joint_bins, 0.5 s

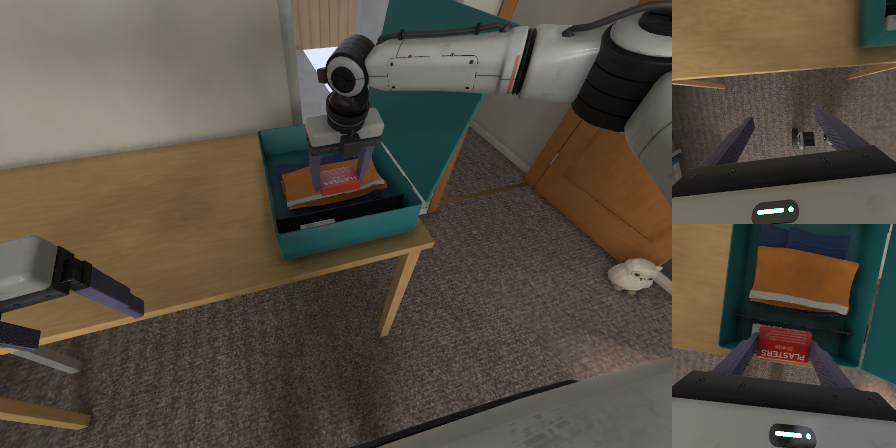R joints 101 25 -107 77 92 -71 49, 605 -142 943, 24 1 -97, 5 -100 0, 89. L joints 106 70 -99 134 90 -88 70, 364 268 978, 17 2 -99, 11 -99 0, 112. Torso joints 368. Base. Head -14 49. Camera 146 -20 1335, 64 -16 -75, -25 -97 0

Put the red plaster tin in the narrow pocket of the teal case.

128 127 128 127 128 128 128 158 128 128 128 128 128 128 128 224 128 128 128 117 128 128
